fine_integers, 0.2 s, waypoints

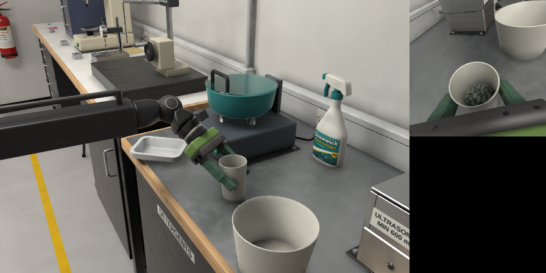R 520 -827 66, -22 -78 -58, -96 27 0, 69. Camera -275 -974 583, 86 25 -44, 28 -96 -1
51985,-82731,6566,13806,-18209,7132,6877

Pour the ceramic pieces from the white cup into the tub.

50525,-84498,10281,12897,-16979,8423,5905
